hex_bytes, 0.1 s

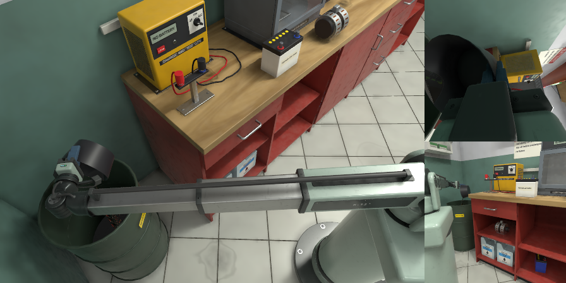R -533 758 541, -14 12 98, 5 -99 13, 9. Camera 1682, -5 80 59, 100 6 0

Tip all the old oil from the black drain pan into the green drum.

8417FA77A73C8007A5FFD
